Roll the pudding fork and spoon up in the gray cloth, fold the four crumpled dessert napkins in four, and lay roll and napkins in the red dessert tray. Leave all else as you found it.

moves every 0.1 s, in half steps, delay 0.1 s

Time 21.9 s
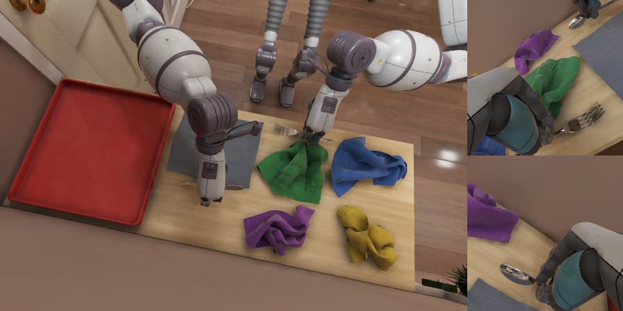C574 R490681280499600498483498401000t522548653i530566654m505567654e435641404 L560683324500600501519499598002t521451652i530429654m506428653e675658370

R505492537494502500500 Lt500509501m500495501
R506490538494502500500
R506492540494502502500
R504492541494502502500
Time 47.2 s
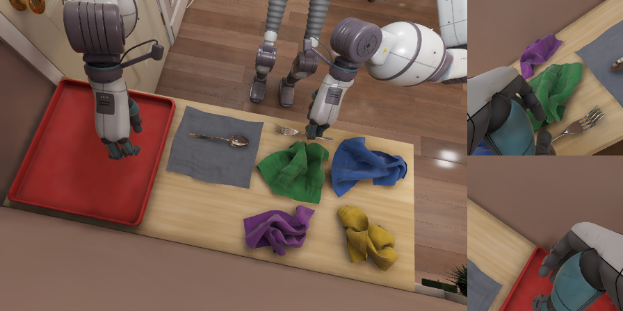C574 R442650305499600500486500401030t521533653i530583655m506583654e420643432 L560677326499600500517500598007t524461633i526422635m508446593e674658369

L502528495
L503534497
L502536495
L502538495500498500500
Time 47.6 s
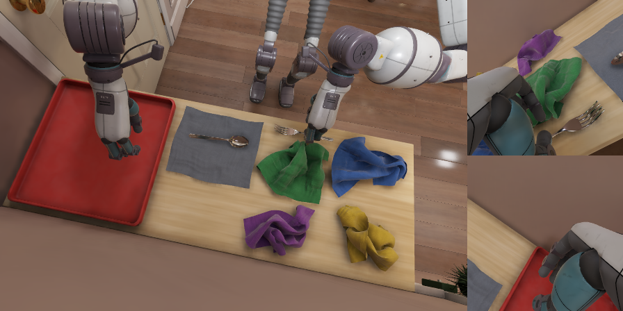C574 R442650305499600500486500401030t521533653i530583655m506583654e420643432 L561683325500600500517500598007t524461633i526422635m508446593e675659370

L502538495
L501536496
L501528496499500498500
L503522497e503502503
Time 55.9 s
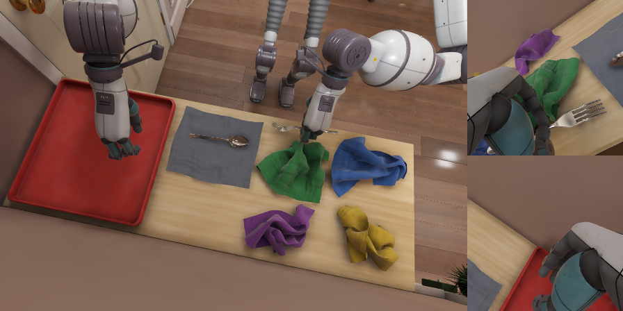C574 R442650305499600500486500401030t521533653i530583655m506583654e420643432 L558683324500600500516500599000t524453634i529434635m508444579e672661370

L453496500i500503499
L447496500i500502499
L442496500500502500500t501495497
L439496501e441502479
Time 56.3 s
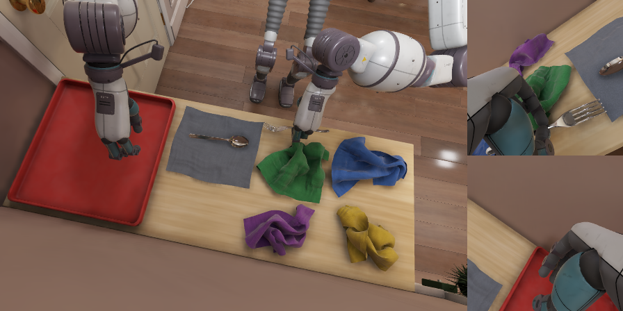C574 R442651305499600500486500401030t521533653i530583655m506583654e420643432 L550683324500600500516500599000t524453634i528434635m508444578e664661367

L437496502e439500480
L432494501e436500481
R498500501499500498500 L432494501e434500484
L434496501e437500485
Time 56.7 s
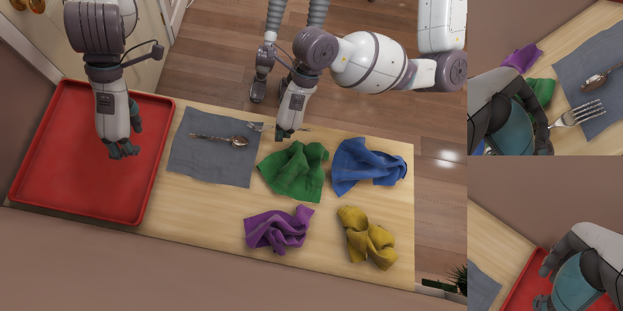C574 R442650304499600500486500401030t521533653i530583655m506583654e420643432 L537682324500600500517500599000t524453634i528434635m508444578e651662363

R500500500 L439498501498502501500
L442498500
L446498498
L448500498
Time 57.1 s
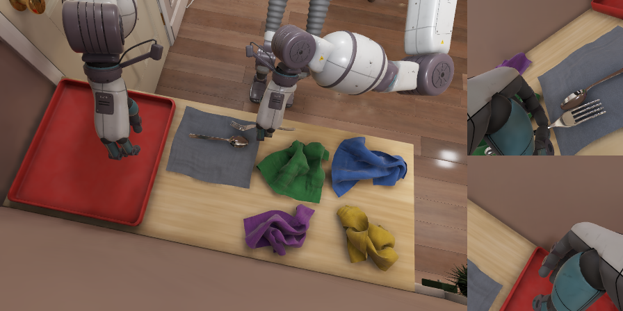C574 R442650305500600500486500401030t521533653i530583655m506583654e420643432 L525682325500600500518500598000t524453634i528434635m508444578e639662360

L448502498
L447504496e453494494
L449506495e453492494
L447504496e454494496
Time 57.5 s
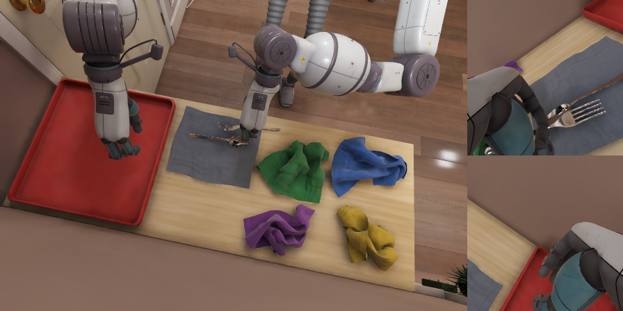C574 R442650305500600500486500401030t521533653i530583655m506583654e420643432 L514682324500600500518500598000t524453634i528434635m508444578e629662359

L449506495e453496500
L451506494e455496499
L454506496e460496500
L458506496
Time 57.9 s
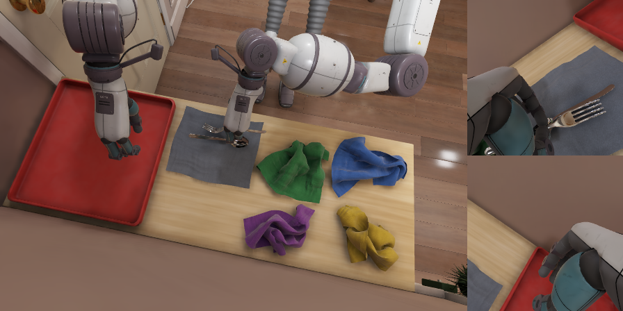C574 R442650305500600500486500401030t521533653i530583655m506583654e420643432 L504683323500600500518500598000t524453634i528434635m508444578e619660358

L462504495
L466506495
L473504497
L478502499
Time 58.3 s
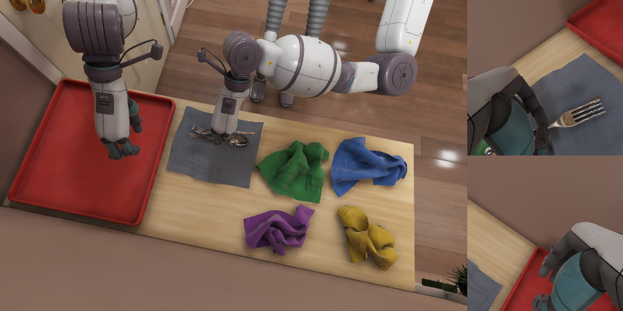C574 R442650305500600500486500401030t521533653i530583655m506583654e420643432 L496685322500600500518500598000t524453634i528434635m508444578e611660359

Li500501500
L496500499
hold
hold
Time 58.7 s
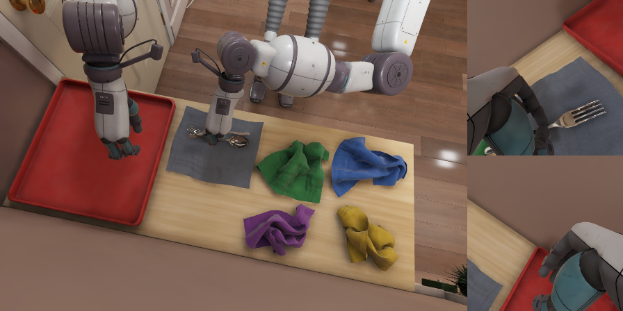C574 R442650305500600500486500401030t521533653i530583655m506583654e420643432 L493685322500600500518500598000t524453634i528433635m508444578e609660359

hold
L500502500
L499506498
L499508498
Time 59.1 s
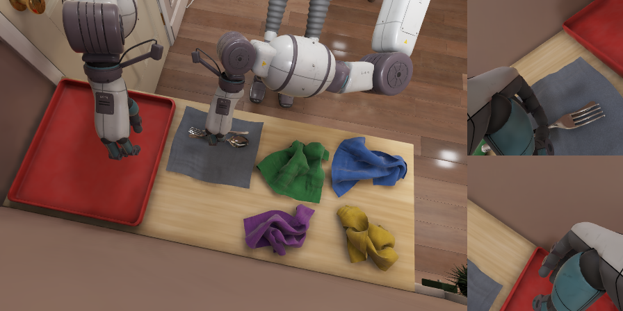C574 R442650305500600500486500401030t521533653i530583655m506583654e420643432 L493685322500600500518500598000t524453633i528433635m508444578e609660359

L499510498500502500500
L500512500
L500512500501502502500
L497512499501502502500
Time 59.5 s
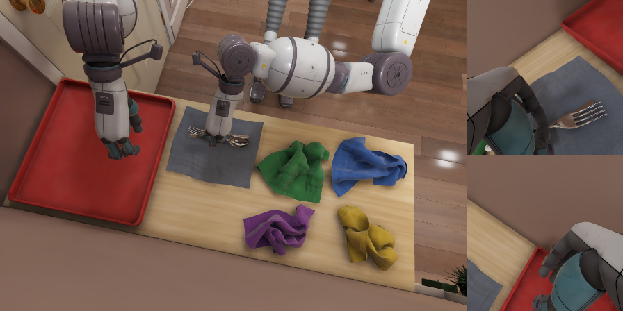C574 R442650305500600500486500401030t521533653i530583655m506583654e420643432 L493687321500600500519500598000t524453633i527433635m508444578e609660359

L499510498500502500500
L499510498500502500500
L500506500500502500500
L500504500
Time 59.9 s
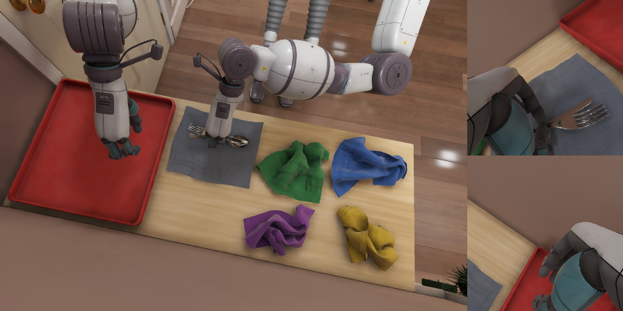C574 R442650305500600500486500401030t521533653i530583655m506583654e420643432 L492689321500600500520500598000t524453633i527432636m508444578e610661360

Le501494496
hold
hold
hold
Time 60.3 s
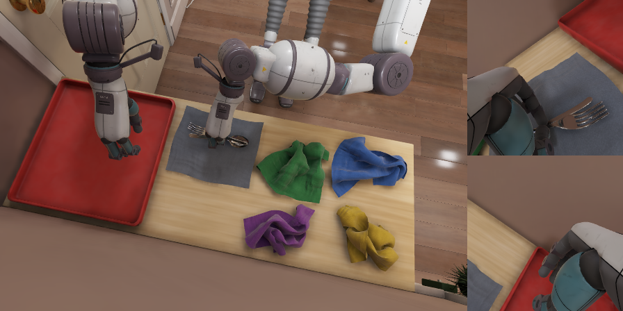C574 R442650305500600500486500401030t521533653i530583655m506583654e420644432 L492689321500600500521500598000t524453633i527432636m508444578e610661360

Lt500498499i500502499
Lt499500500i500501500
Lt500501500i500499500
hold
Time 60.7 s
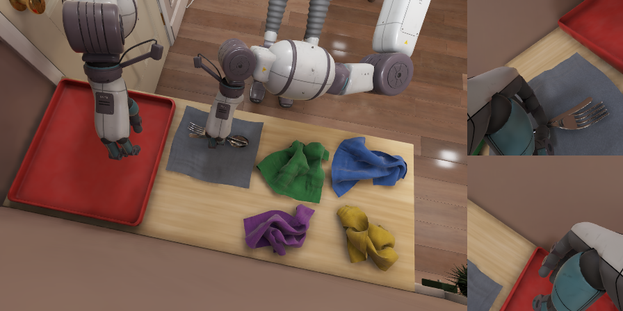C574 R442650305500600500486500401030t521533653i530583655m506583654e420644432 L492690321500600500521500598000t524453633i527432636m508444578e610661360

Lt501502500i500498500
Lt500502500i500498500
Lt500505500i499494500m500500501
Lt500505500i499492499m500501506
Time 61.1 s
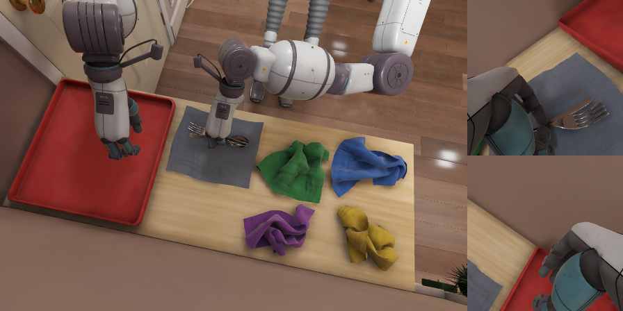C574 R442650305500600500486500401030t521533653i530583655m506583654e420644432 L492690321500600500521500598000t524455633i527430636m508444578e610661360

Li499492499m500500507
Li500497499m500500507
Li500501500m500500507
Lm500501506
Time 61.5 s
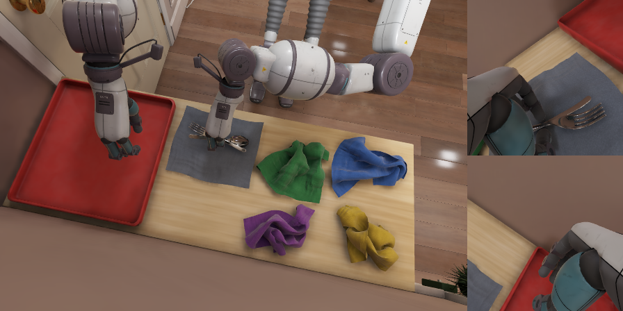C574 R442650305500600500486500401030t521533653i530583655m506583654e420644432 L492690321500600500521500598006t524459633i526422635m508444586e610661360

Lm500501506
Lm500500502
Lm500500502
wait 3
L500498500
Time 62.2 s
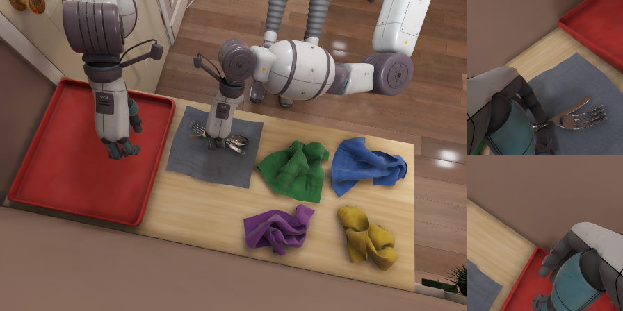C574 R442650305500600500486500401030t521533653i530583655m506583654e420644432 L492690321500600500521500598004t524459633i526424635m509446593e610661360

L500494500
L500486500
L500480500
L500474500
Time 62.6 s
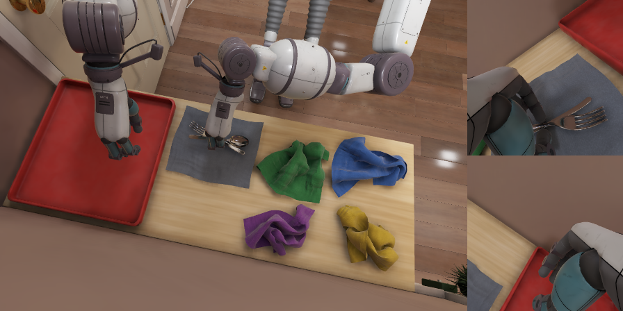C574 R442650305500600500486500401030t521533653i530583655m506583654e420644432 L492688321499600500521500598004t524459633i526424635m509446593e610660359

L503474501
L507474502t500504500i500496500
L513476502t500507500i499493500
L524478502t500507500i499493500
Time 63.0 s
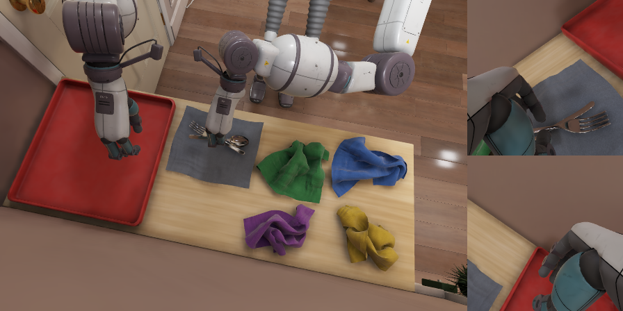C574 R442650305500600500486500401030t521533653i530583655m506583654e420644432 L493683321499600500521500598007t524461633i526422635m509445593e610659358

L536478504e531492491
L547478506
L555476505
L560480508501502497500
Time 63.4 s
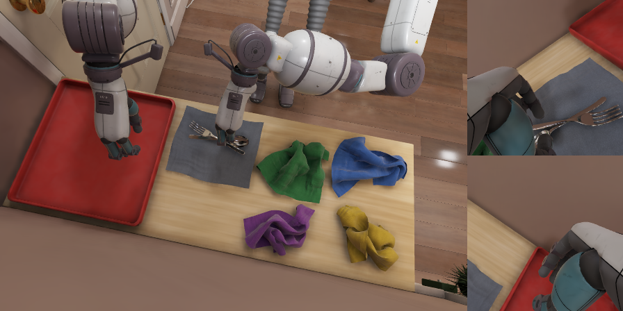C574 R442650305500600500486500401030t521533653i530583655m506583654e420643432 L501678322499600500521501598015t524467633i525417635m509445593e616658357

L565480508e557490492
L562482507e563470481
L558482507e563464479
L549486506e549476488
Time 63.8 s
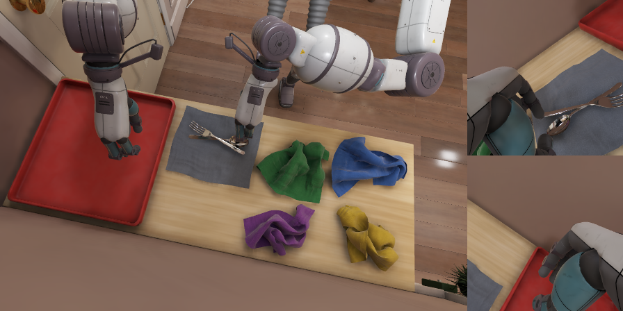C574 R442650305500600500486500401030t521533653i530583655m506583654e420643432 L513674324500600499521501598015t524467633i525416635m508445593e627656355

L538488505e535490498
L525492504
hold
L503500501
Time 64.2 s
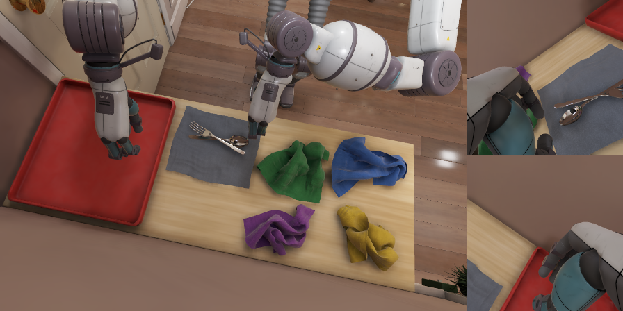C574 R442650305500600500486500401030t521533653i530583655m506583654e420643432 L520672325500600500521500598015t524467633i525416635m509445593e636653354

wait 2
Lt500501501i500498502m500500501
Lt501508510i499489512m499499514
Lt501522519i500472519m498486539
Lt502538519i502463516m497450557
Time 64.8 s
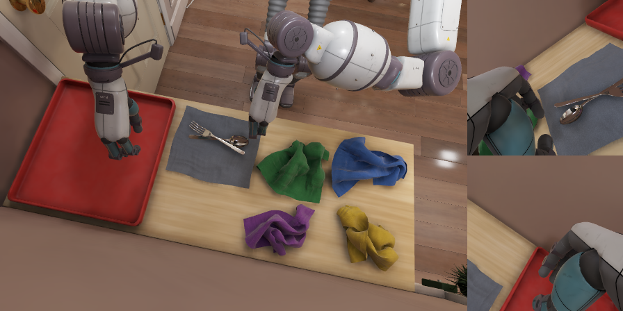C574 R442650305500600500486500401030t521533653i530583655m506583654e420643432 L521672325500600500521500598023t525471639i525410643m508446600e636653354

Lt500534510i505468506m498434547
Lt497526500i505484500m499445523
Lt496512497i503493498m500470503
Lm500484499
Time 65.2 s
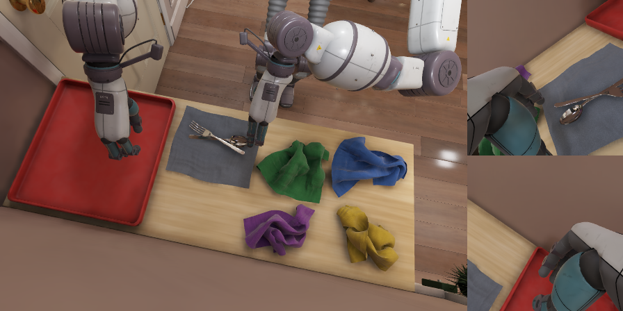C574 R442650305500600500486500401030t521533653i530583655m506583654e420643432 L520672325500600500521500598107t525507653i529374655m505386655e636653354

hold
hold
hold
hold
